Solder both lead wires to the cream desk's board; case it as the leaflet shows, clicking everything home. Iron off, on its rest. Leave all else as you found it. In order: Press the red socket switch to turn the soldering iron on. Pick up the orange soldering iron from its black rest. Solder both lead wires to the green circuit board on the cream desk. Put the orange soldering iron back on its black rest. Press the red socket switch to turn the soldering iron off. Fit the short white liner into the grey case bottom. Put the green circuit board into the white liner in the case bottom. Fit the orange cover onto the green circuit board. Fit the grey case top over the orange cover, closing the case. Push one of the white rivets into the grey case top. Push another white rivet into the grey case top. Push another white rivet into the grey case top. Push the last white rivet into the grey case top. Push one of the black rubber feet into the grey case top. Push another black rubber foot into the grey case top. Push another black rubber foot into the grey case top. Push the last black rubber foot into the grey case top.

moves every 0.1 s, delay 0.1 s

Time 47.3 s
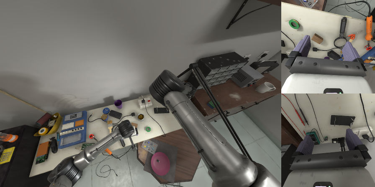C556 R583667340500600500404500472094e530568304 L487682284500600500404500472094e422642234 E484556

hold
E510502
E533509
E566517
E598526
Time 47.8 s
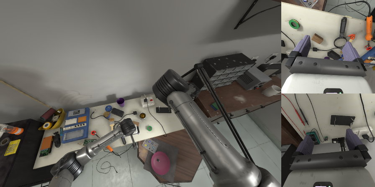C557 R580665336500600500403500477094e526567303 L482681284500600500403500477094e414640238 E489557

E620531
E627533
E616530
E591523
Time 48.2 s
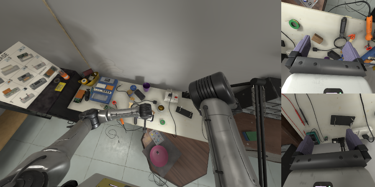C564 R621666290500600500403500523094e558568284 L510681288500600500403500523094e429641277 E517564

E556514
hold
hold
hold
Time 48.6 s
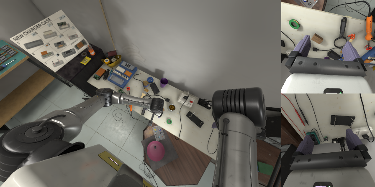C568 R630662253500600500415500552094e568564267 L523678285500600500415500552094e443638300 E532568

hold
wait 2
R497503499500500500460
R494506497500500500460
R488512493500500500460
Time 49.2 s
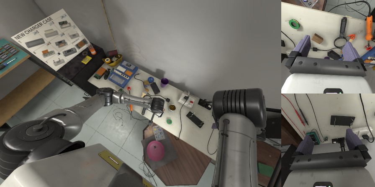C568 R629663251500600500415500553094e568565266 L524678285500600500415500553094e444638301 E532568

R483517490
R480520489500500500460
R481519491500500500460
R486514493500500500460
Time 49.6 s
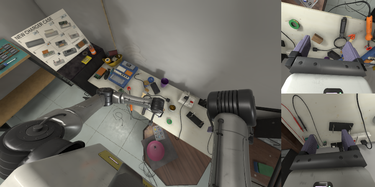C568 R622671247500600500415500553067e566568267 L524678285500600500415500553094e444638301 E532568

R492508495500500500460
R496503498500500500460
R499501500500500500460
R500500500500500500464
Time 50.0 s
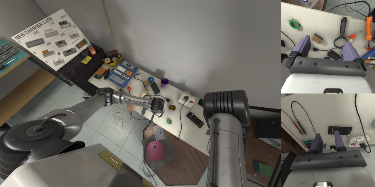C568 R619674245500600500415500553031e565570268 L524678285500600500415500553094e444638301 E532568

hold
hold
B500506506
B500517517
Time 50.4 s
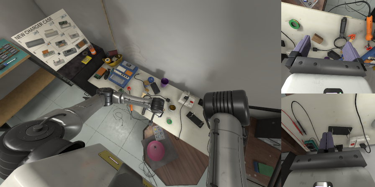C568 R619674245500600500415500553000e565570268 L524678285500600500415500553094e444638301 E532568

B500531531
B501544544
B502554553
B505559558
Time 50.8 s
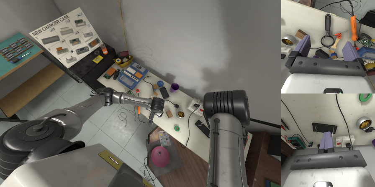C568 R618675252500600500414500551000e567571270 L522679289500600500414500551094e446639302 E532568

B508559559
B509556556
B510549549
B510539540
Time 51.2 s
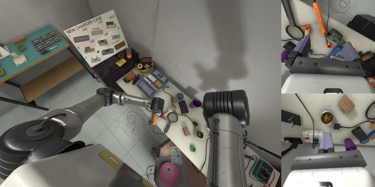C569 R619675248500600500415500552000e568572266 L524679287500600500414500552094e448639300 E532568

B508526528
B505512514
hold
hold
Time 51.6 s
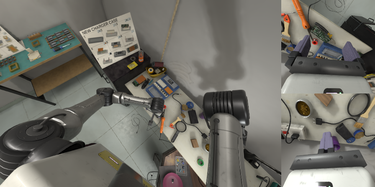C568 R618675248500600500415500553000e564572269 L523679287500600500415500552094e443639301 E532568

hold
hold
hold
hold
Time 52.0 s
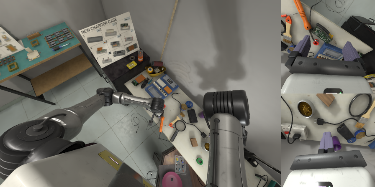C568 R618675247500600500415500553000e564572269 L523679287500600500415500552094e443639302 E532568

hold
hold
R504500496 L503500503500505500460
R510501491 L506501505500511500460
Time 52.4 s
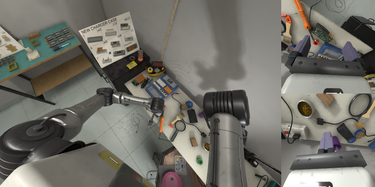C568 R618675247500600500415500552000e564572269 L523679287500600500415500553094e443639302 E532568

R519501483 L509501507500515500460
R527502476 L511501507500518500462
R533503470 L511501507500519500500
R536503468e529519483 L511501508500518500500
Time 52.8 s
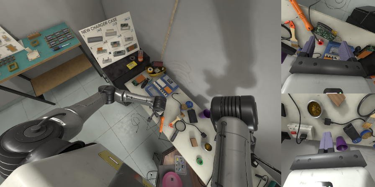C568 R628676239500600500415500552000e571574266 L527680290500600500430500572066e446636304 E532568

R537503466e528521481 L510501508500518500500
R537503467e531516478 L510501509500518500500
R538503466e534512474 L510501508500518500500
R538503467e533512472 L511501508500519500500
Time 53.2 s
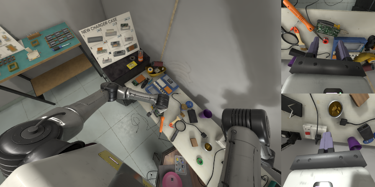C568 R644677225500600500415500552000e585582258 L532680294500600500453500588050e451632307 E532568

R538506471502502498500e531513470 L511501508500519499500
R539511478504505496500e528515469 L510501508500518500500
R536516488507508493500e524514471 L509501508500518500500
R532519498509511492500e517515475 L510501508500518500500
